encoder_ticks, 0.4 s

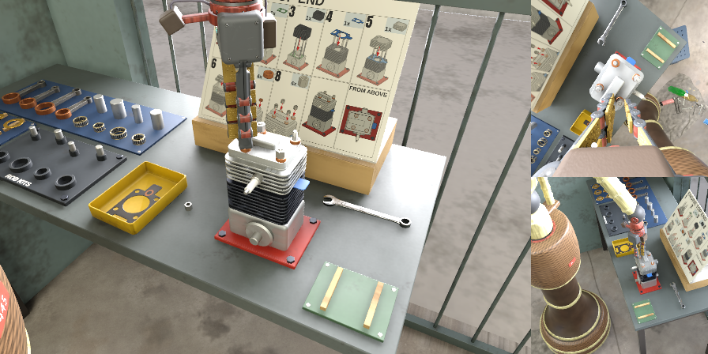R joints -19 17 39 93 0 30 27, 529 168 226, 0 0 -100, -14 -99 0, 20. Torso joints 408. Camera 403 -329 542, 24 75 -62, 95 -31 -1
1837,2242,2496,3109,2047,2387,2350,20,408

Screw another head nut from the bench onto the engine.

1838,2244,2496,3107,2050,2390,1702,20,408
